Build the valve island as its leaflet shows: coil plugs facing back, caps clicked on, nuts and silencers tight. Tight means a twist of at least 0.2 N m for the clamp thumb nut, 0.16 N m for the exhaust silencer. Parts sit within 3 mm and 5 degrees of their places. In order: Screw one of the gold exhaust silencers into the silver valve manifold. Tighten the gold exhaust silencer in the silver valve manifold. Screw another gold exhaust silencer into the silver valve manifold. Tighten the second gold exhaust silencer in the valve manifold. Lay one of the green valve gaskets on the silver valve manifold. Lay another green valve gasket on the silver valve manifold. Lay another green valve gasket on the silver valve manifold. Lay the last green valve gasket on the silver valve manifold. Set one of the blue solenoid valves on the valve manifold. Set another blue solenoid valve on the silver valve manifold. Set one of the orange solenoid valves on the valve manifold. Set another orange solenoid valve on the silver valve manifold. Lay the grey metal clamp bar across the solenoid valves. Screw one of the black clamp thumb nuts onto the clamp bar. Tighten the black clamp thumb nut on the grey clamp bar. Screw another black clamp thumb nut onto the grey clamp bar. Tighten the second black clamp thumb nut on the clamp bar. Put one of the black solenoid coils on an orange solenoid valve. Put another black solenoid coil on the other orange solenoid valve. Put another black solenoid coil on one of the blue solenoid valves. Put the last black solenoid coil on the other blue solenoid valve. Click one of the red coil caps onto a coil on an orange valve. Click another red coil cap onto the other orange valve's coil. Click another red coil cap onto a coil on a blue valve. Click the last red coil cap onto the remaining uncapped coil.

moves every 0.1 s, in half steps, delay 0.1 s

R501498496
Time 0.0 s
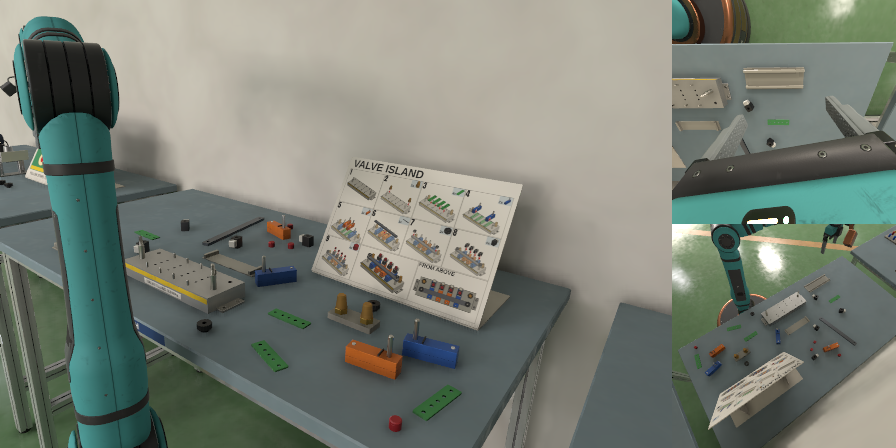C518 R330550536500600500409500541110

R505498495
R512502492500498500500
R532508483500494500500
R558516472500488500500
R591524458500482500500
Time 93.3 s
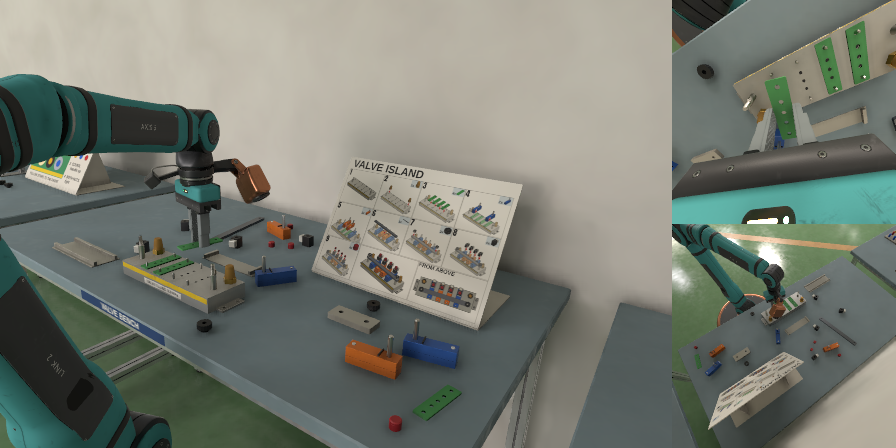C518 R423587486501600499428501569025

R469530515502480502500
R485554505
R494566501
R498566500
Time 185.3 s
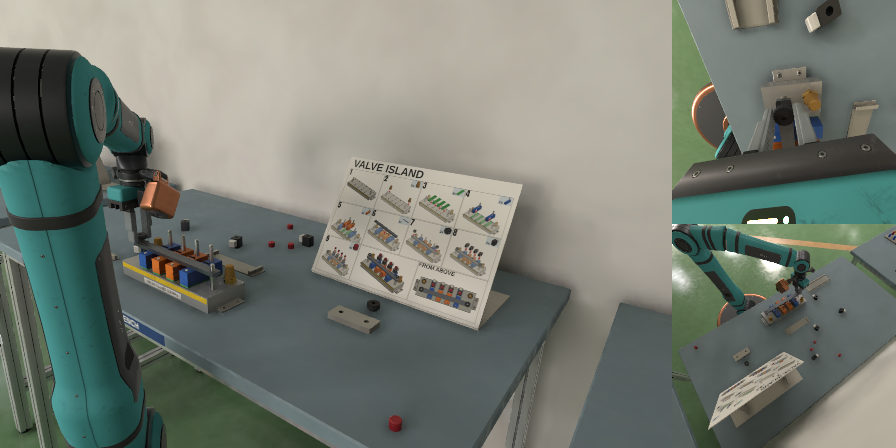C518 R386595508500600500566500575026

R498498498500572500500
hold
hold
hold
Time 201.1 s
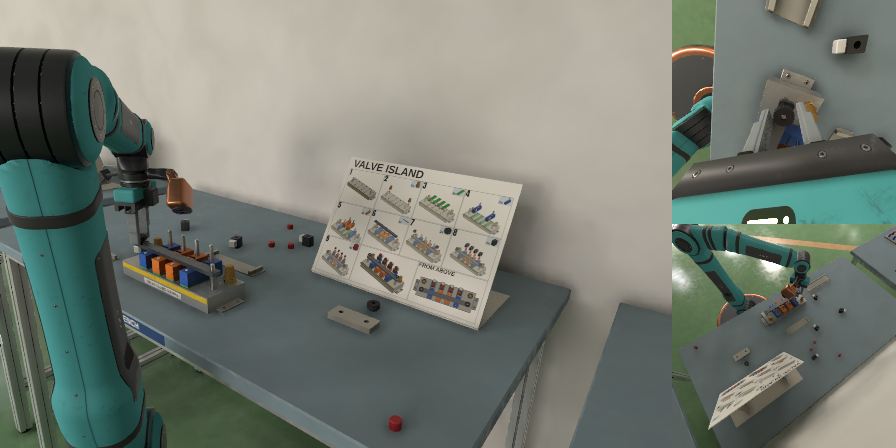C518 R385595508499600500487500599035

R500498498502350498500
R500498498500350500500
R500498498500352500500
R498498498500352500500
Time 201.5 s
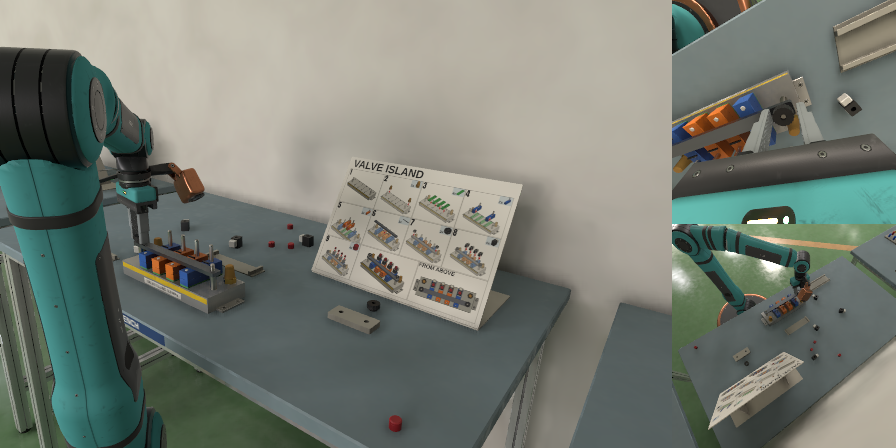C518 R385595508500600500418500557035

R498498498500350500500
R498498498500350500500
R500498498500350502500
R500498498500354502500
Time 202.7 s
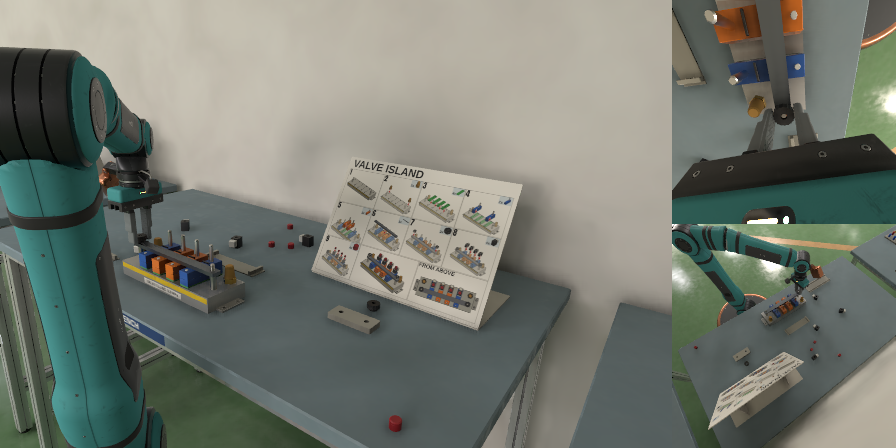C518 R385595508500600500443500418027

R498498498500612500500
R498498498500618500500
R498498498500622500500
R498498498500622500500
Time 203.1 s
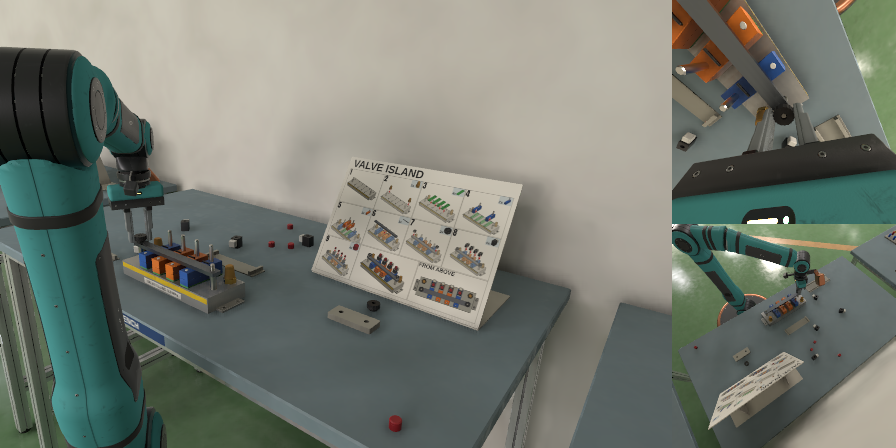C518 R386595508500600500406500465027

R498498498500622500500
R498498498502620500500
R498498498502612500500
R498498498500600500500
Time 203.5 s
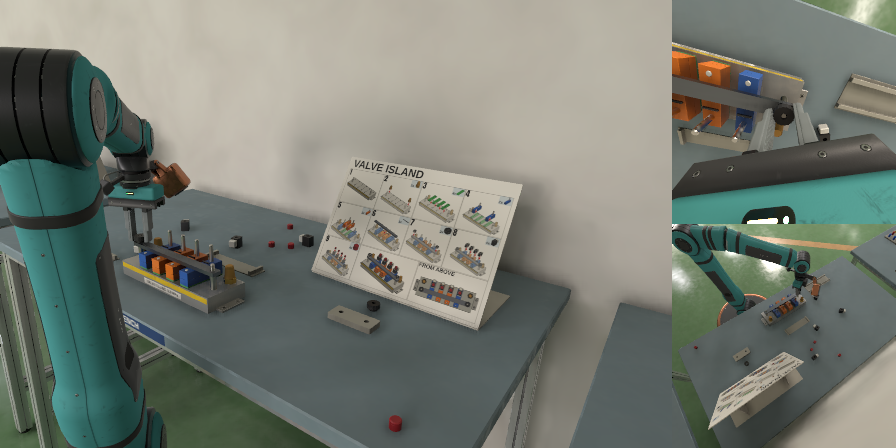C518 R386595508500600500405500531027

R498498498500588500500
R498498498500580500500
R498498498500576500500
R498498498500576500500
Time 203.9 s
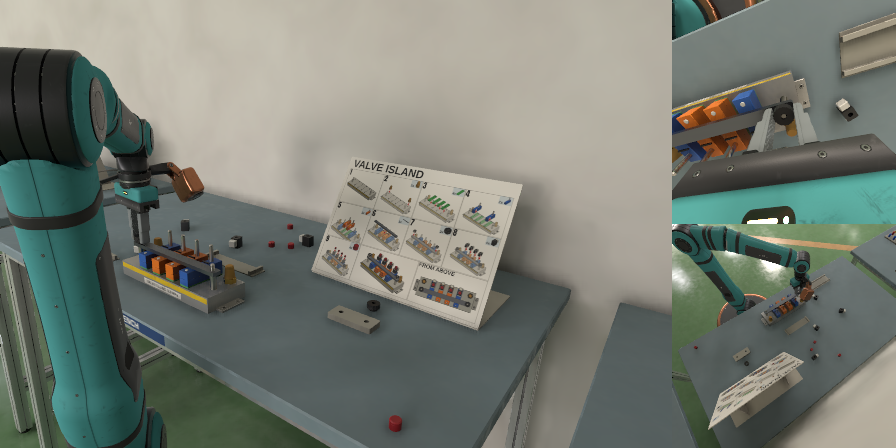C518 R386595508500600500432500573027

R498498498500574500500
R498498498500574500500
R498498498500574500500
R498498498500572500500
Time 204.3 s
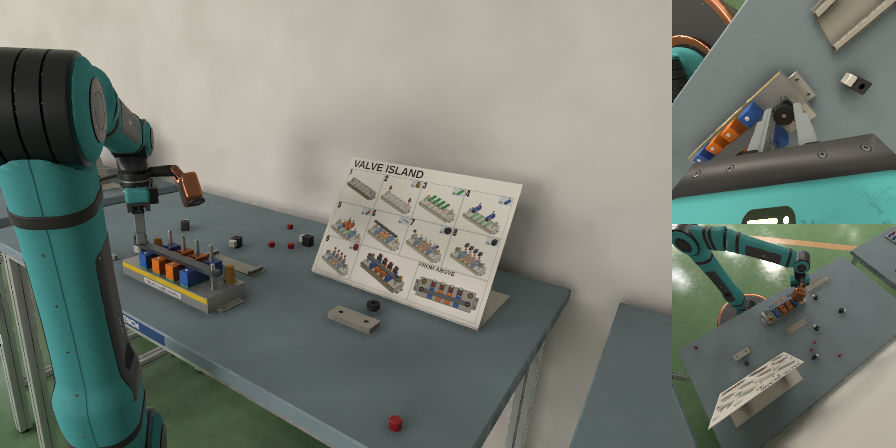C518 R386595508500600500466500594027

R498498500500560500500
R498498500500546500500
R500498498500482500500
hold
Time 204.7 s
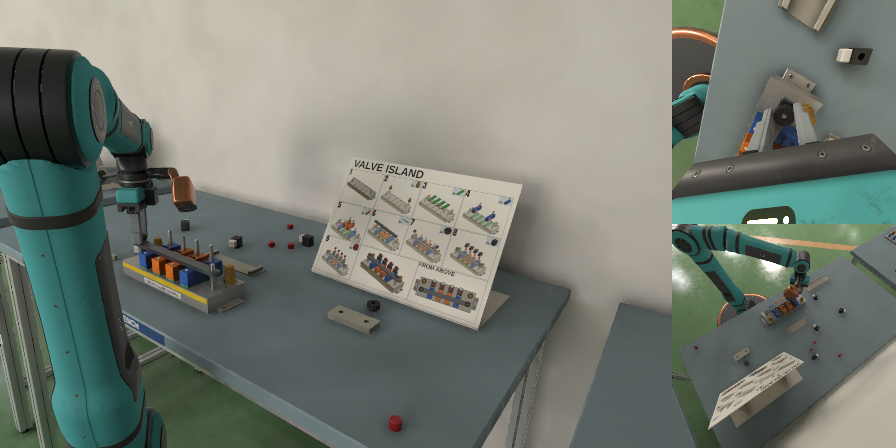C518 R386595508500600500497500600027

hold
hold
hold
R500498498500504500500
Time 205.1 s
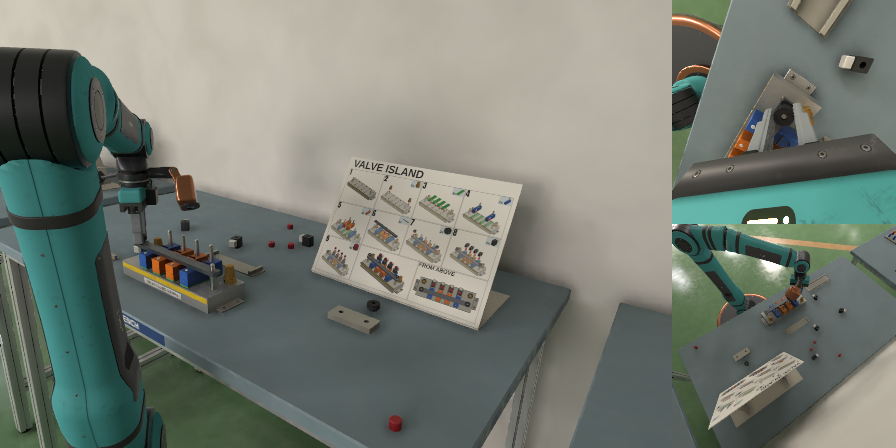C518 R385595508500600500483500598027

R500498498500508500500
R500498498500514500500
R500498498500516500500
R500498498500516500500
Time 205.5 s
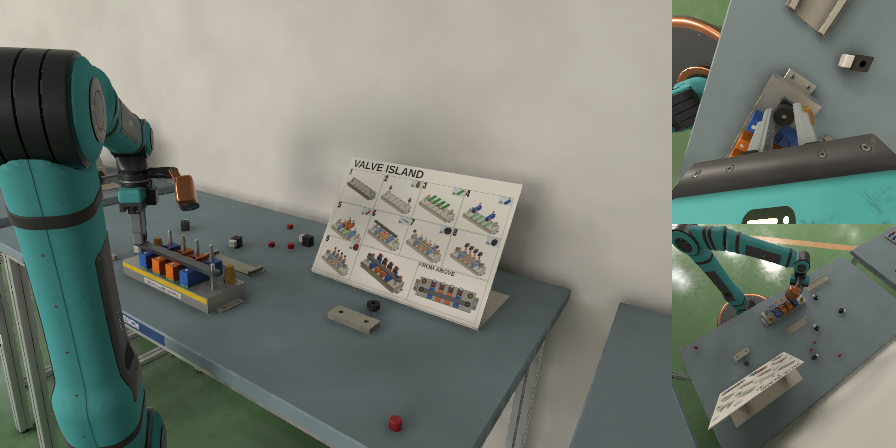C518 R386595508500600500487500599026

R500498498500514500500
hold
hold
hold
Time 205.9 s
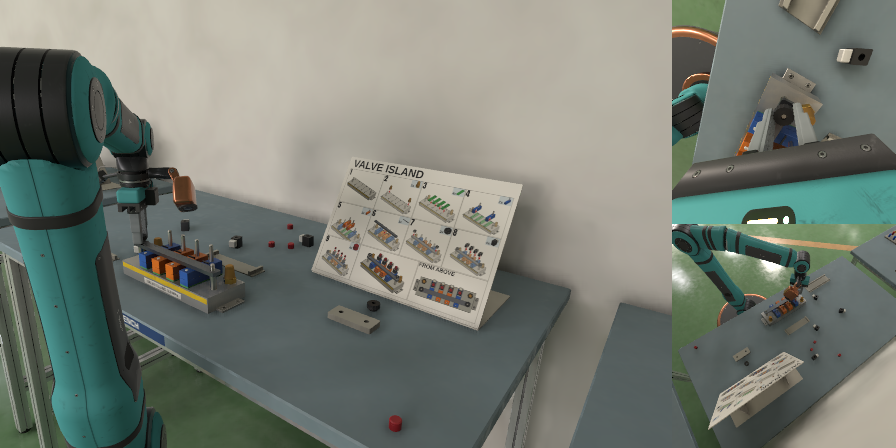C518 R386595508500600500493500600026

hold
R500496498500502500510
R500494498502502500509
R498482498
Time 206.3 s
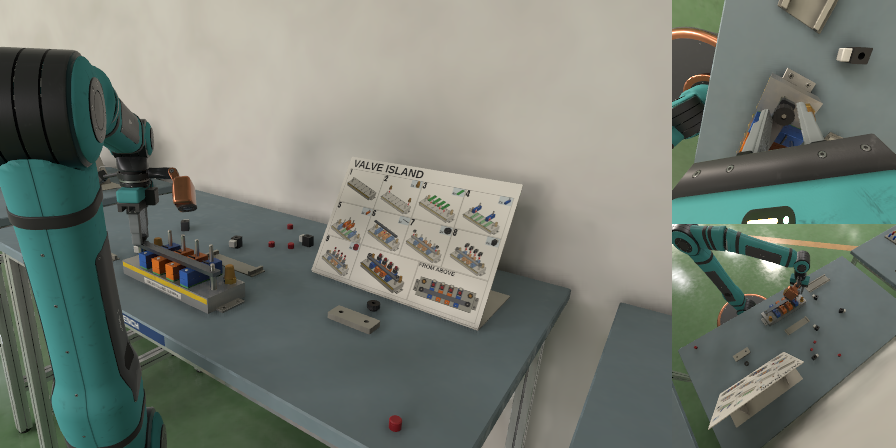C518 R386595508500600500494500600035

R500466498
R505444497500498500500
R513428494500494500500
R537436486500482500500
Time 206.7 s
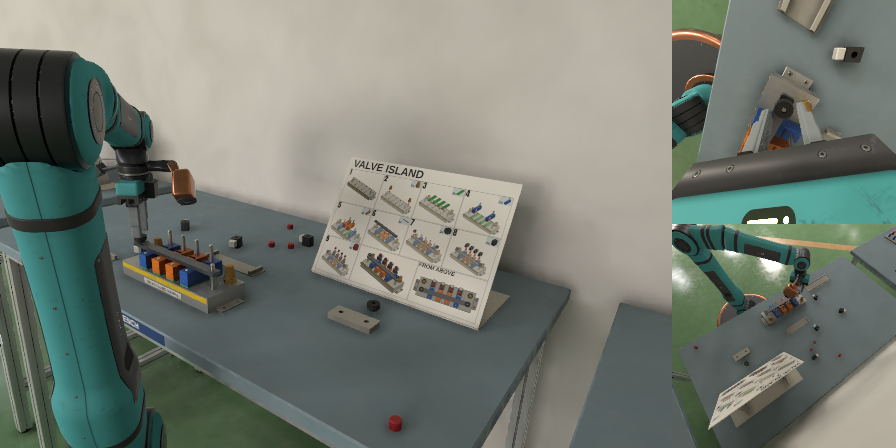C518 R386588508500600500493500600035

R565454479500468500500
R601476472500450500500
R625488464500440500500
R642494459500434500500
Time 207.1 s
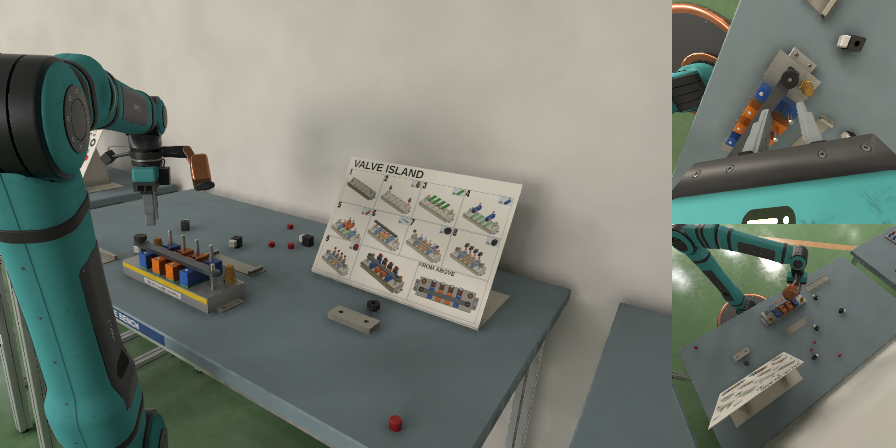C518 R399583505499600500471500596035

R648498456500432498500
R653500455500432498500
R653500455501432496500
R655500455501432496500
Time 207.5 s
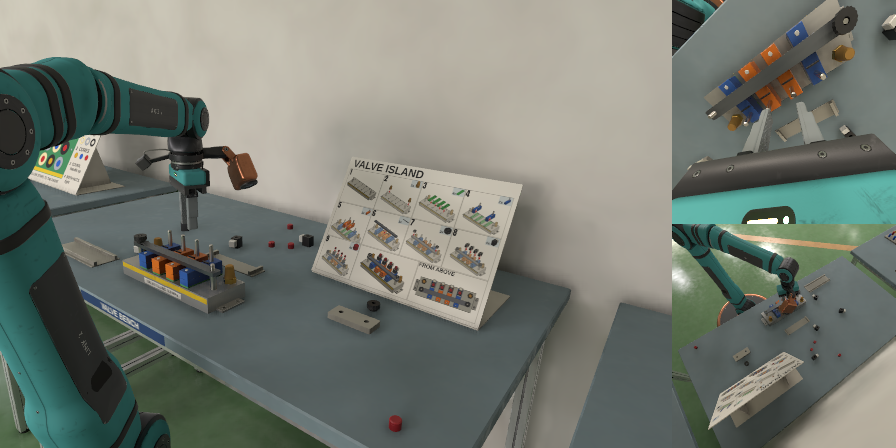C518 R423583498498600500437499578035

R655498455501432496500
R655500455501434496500
R655500455500434498506
R655500455500432498500
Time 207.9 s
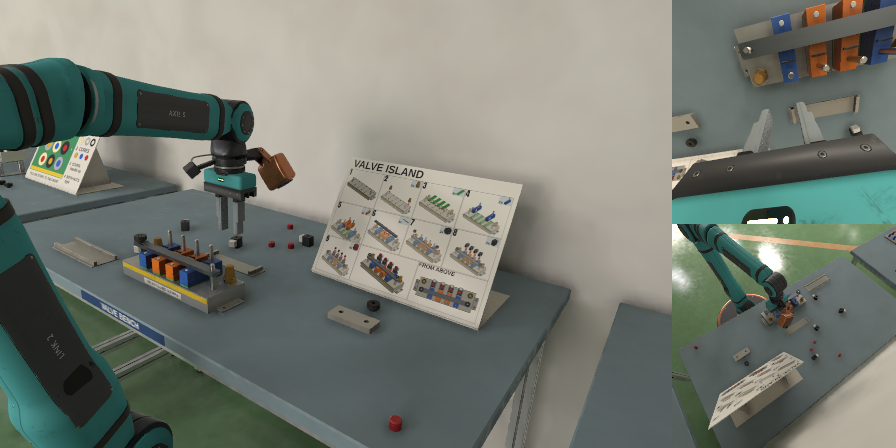C518 R447583491499600501413499550042

R655498455500430498500
R655498455501428496500
R655500453499426496500
R655500453499424496500
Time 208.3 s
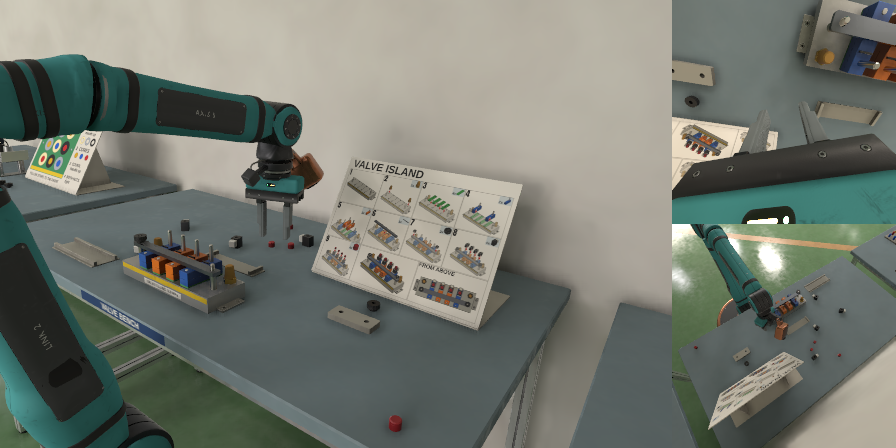C518 R472582484499600501401499513041

R655500455498422498500
R655500455498420498500
R653500455500418498500
R646508456500418498500
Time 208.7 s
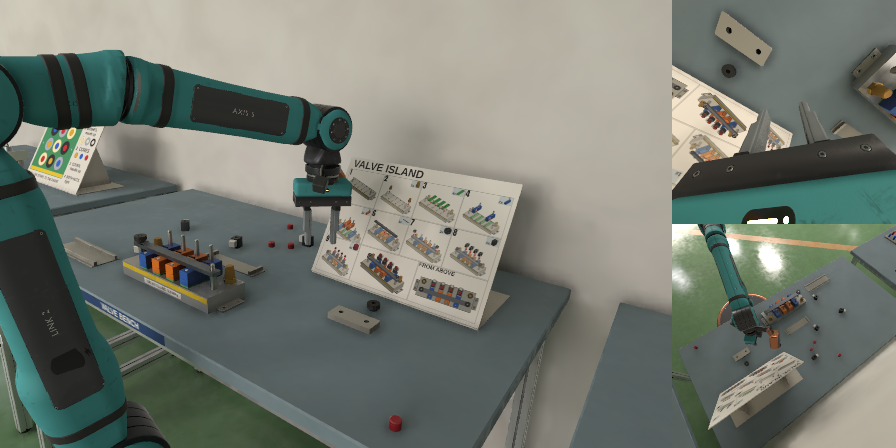C518 R496583477499600501405499470041

R635520460500424498500
R612548468498436498500
R584576475498450498500
R552598483498468498500
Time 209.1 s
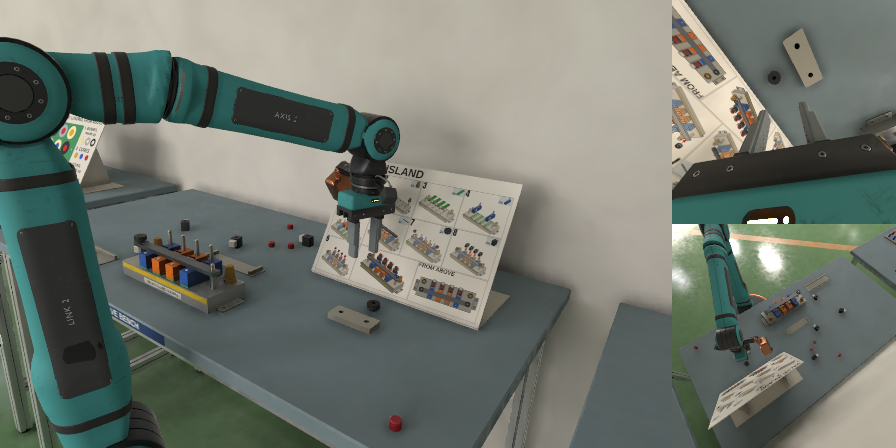C518 R515589471499600501423500436041

R528602491
R511588496
R502572498
R498546500
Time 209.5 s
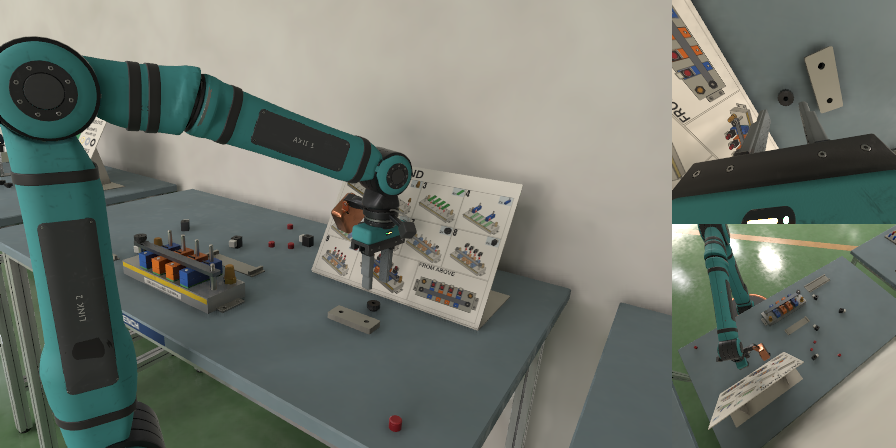C518 R519604470499600500428500431041

R498526500
hold
hold
hold
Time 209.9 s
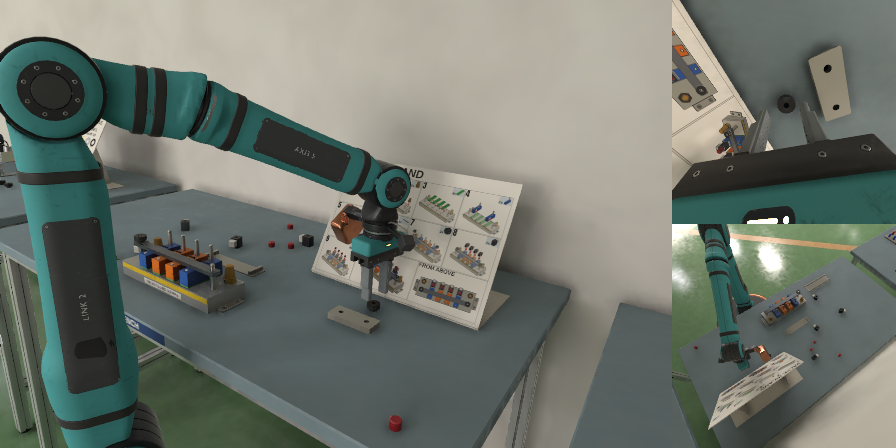C518 R519607470500600500428500431041

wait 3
R496498499
hold
hold
R495506495
R493514493
R494526491
R495530493
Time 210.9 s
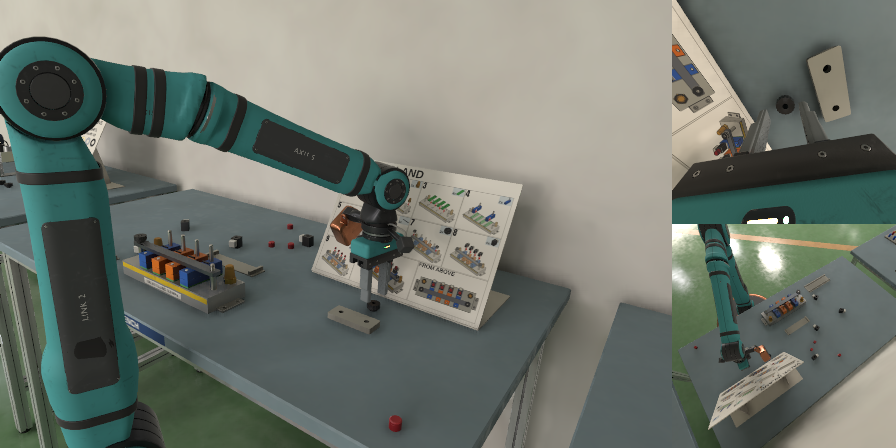C518 R518609470500600500428500431041

R496528497
R498520500
hold
hold
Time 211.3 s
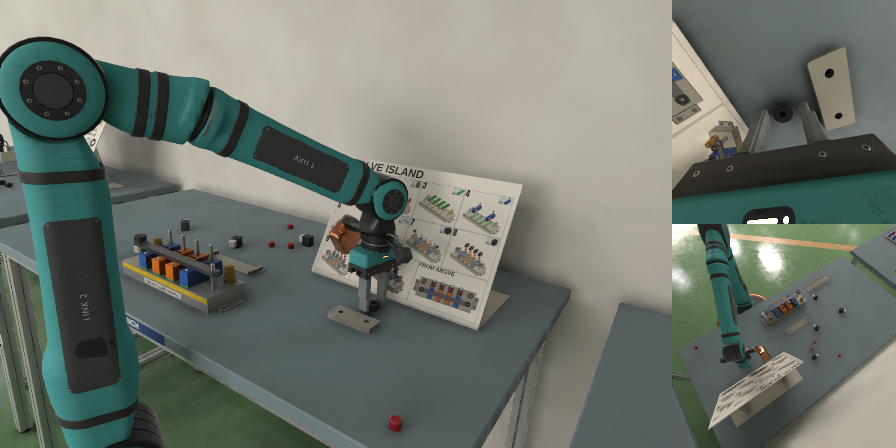C518 R518613469500600500428500431041

hold
R498498498500500500473
hold
hold
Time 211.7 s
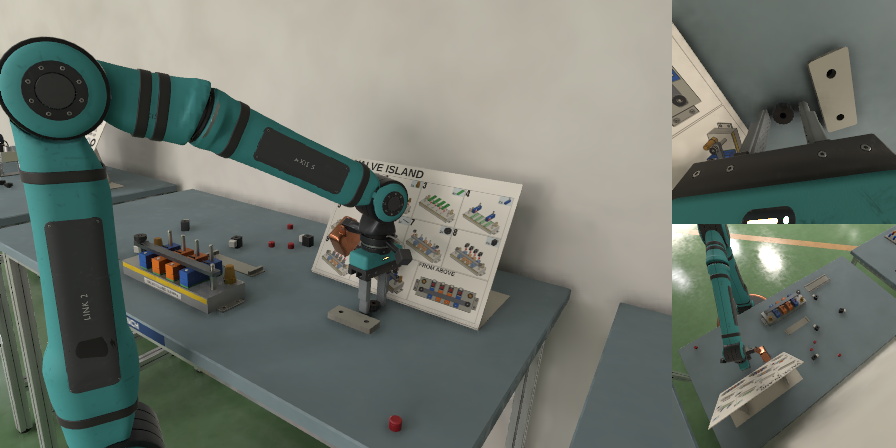C518 R518614469500600500428500431029

hold
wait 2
R496484499
R490468500500498500500
R471434501500488500500
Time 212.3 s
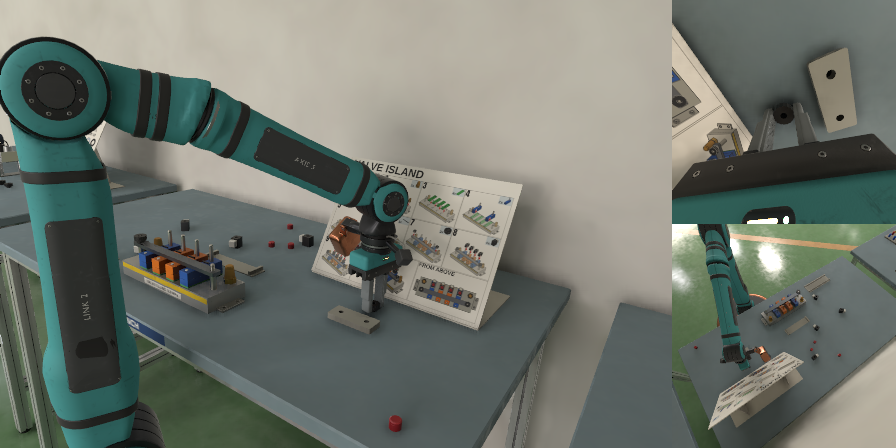C518 R518613469500600500428500431026

R447402500500474500500
R409378500500454500500
R376370500500438500500
R350386499500422500500
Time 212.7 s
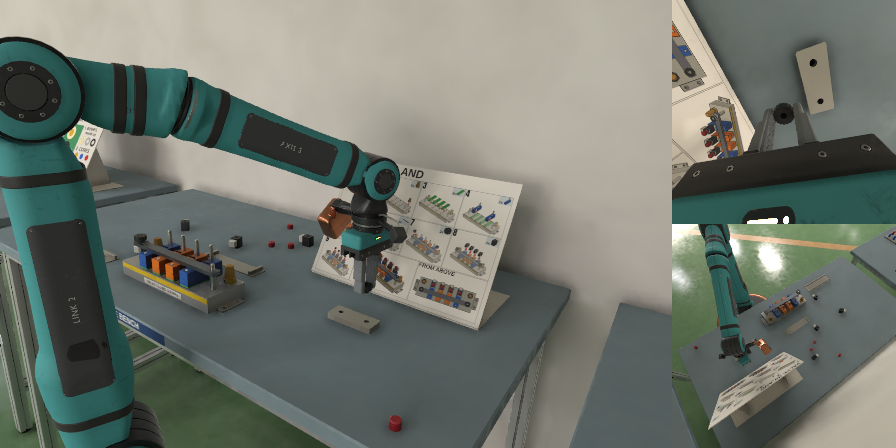C518 R509598470500600500439500420026

R338412499500414500500
R331446500500408502500
R331470500500404502500
R331488502500400502500
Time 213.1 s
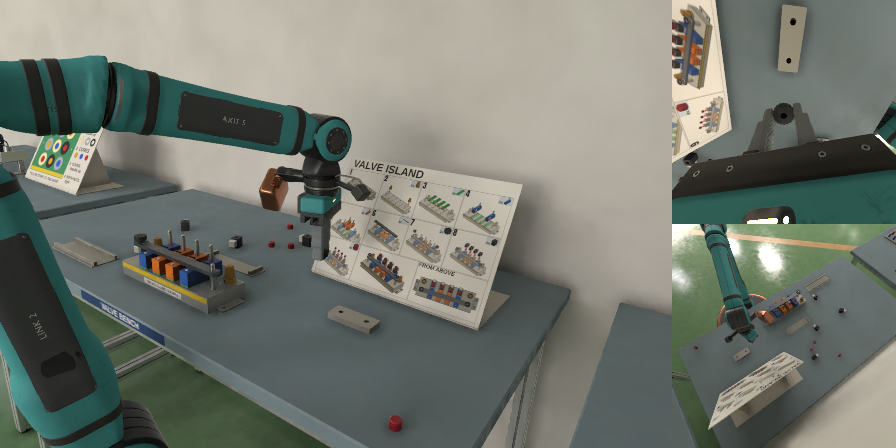C518 R484585470501600500482500402026

R331496500500396502500
R335500500500394502500
R342500499500394502500
R358500498499400504500
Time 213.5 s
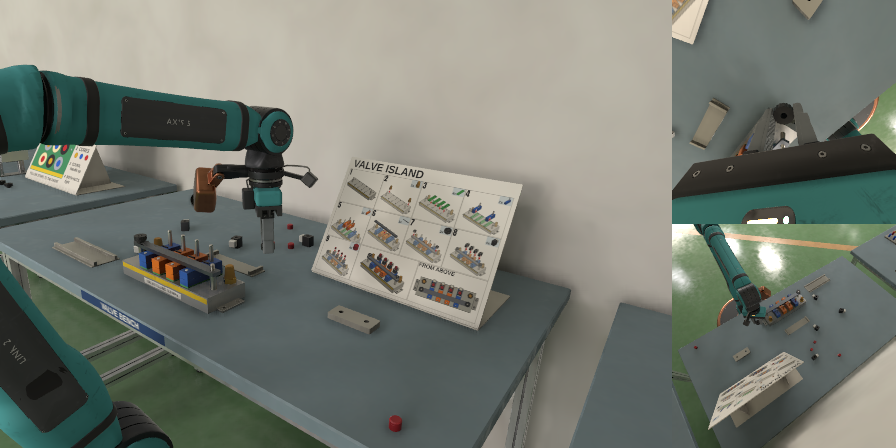C518 R457584471501600500538499408026

R376500498499410504500
R409500500499432504500
R437500499502454502500
R465502500500474502500
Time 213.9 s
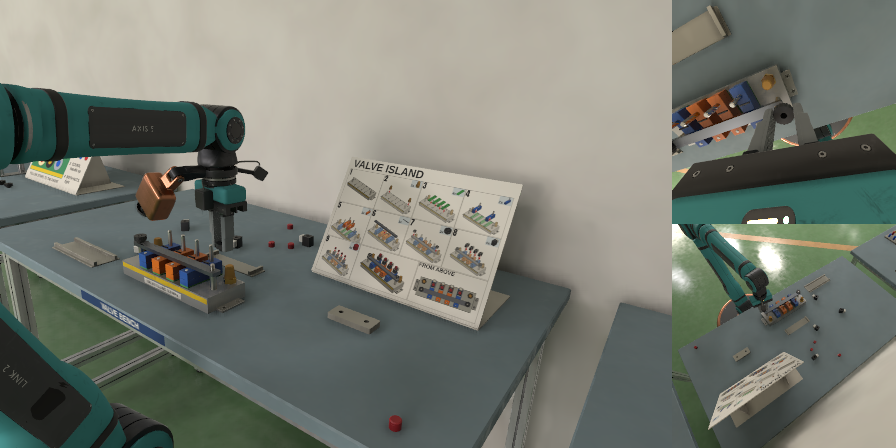C518 R439584471501600500576499435026

R484506501
R494520501
R498534502
R500536500
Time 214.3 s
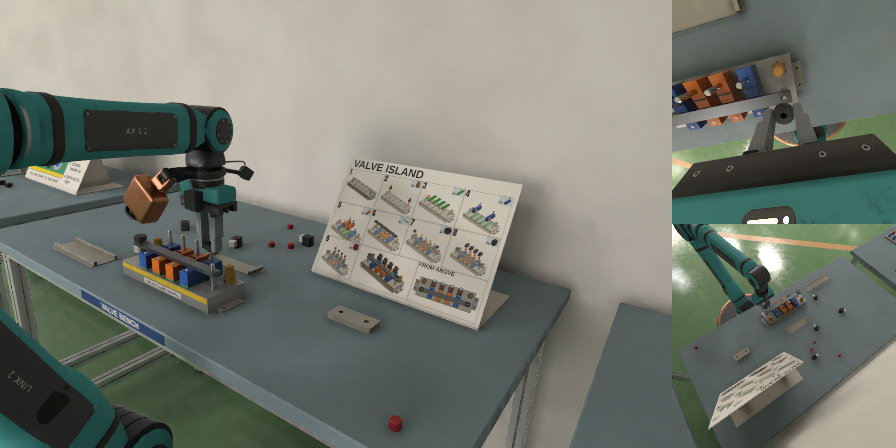C518 R436586471500600500581500441026

R500528500
R500516500
hold
hold
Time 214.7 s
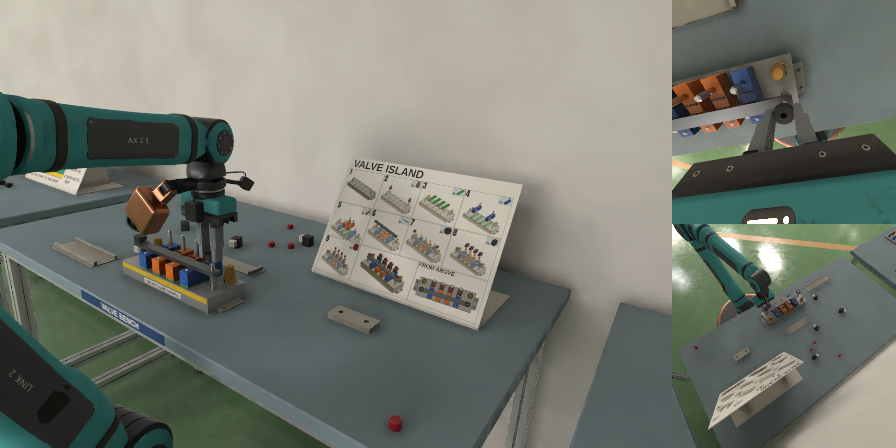C518 R436590471500600500581500441026

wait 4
R502500498
hold
hold
hold
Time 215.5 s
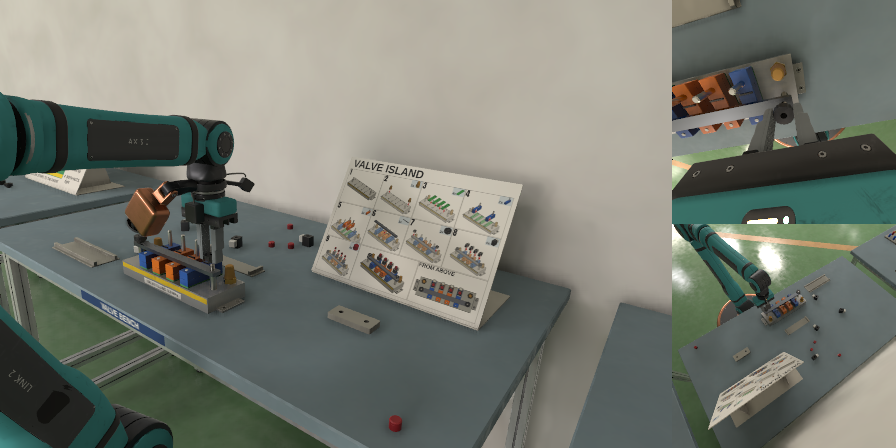C518 R436590471500600500581500441026

hold
R500500500
R500502498502500500500
R502508498
R500510498
R500514500
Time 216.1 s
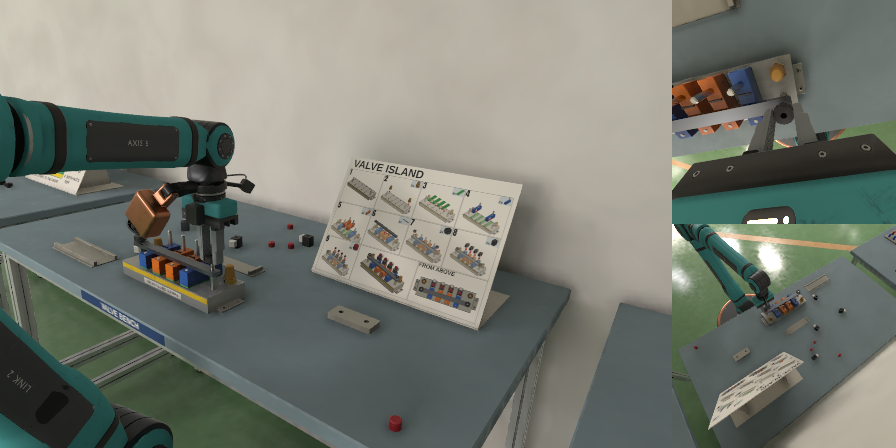C518 R436591470500600500581500441026

R500514500
R500512500
R500510500
hold
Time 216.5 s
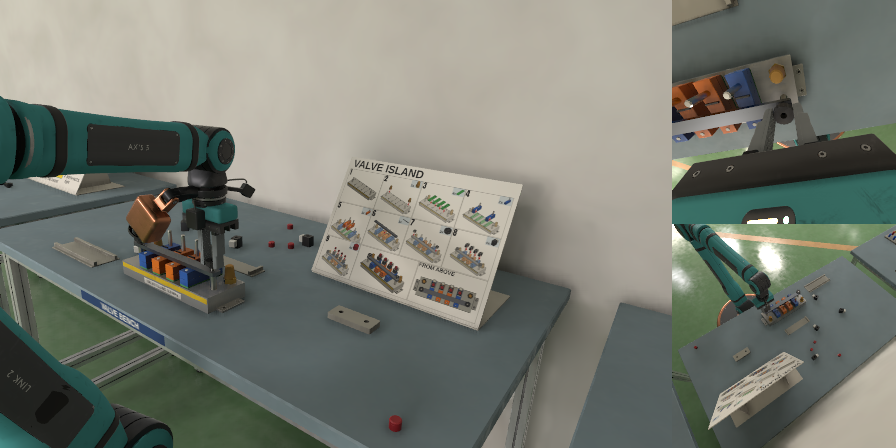C518 R436594471500600500581500441026

hold
hold
R500502500500520500500
R500502500500546500500
R500502500500586500500
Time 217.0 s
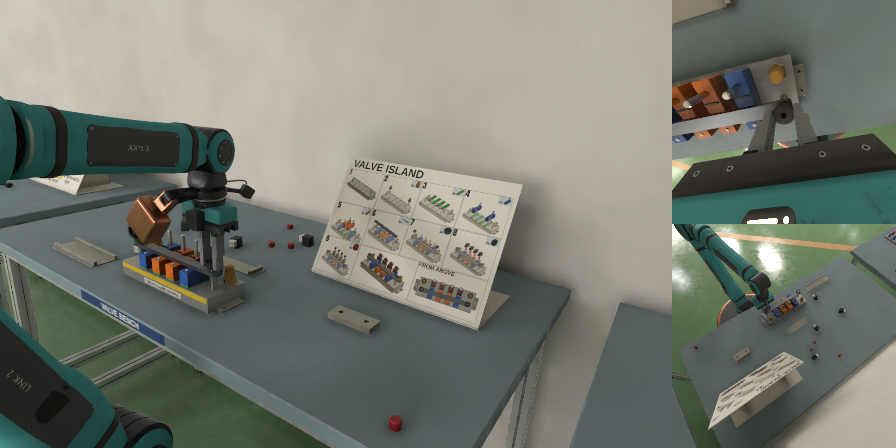C518 R436594471500600500578500438026

R500502500500616500500
R502502498500638500500
R502502498500646500500
R502502498500650500500
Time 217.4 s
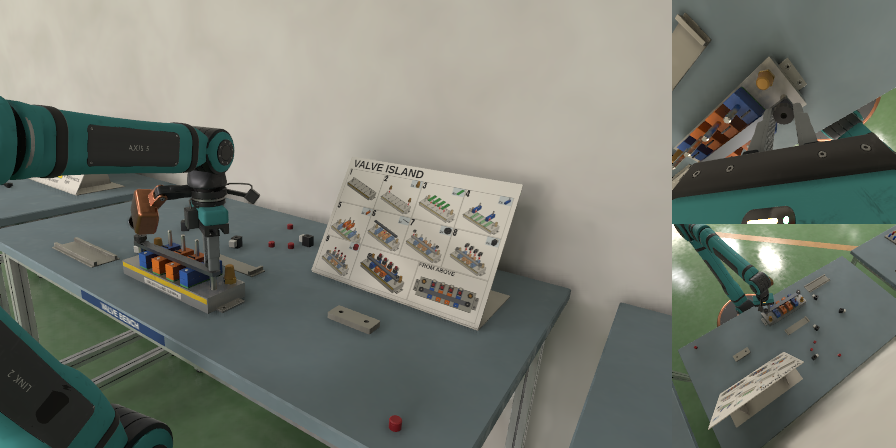C518 R436594471500600500527500404026

R502502498500650500500
R502502498500652500500
R502502498500652500500
R501502496500652500500
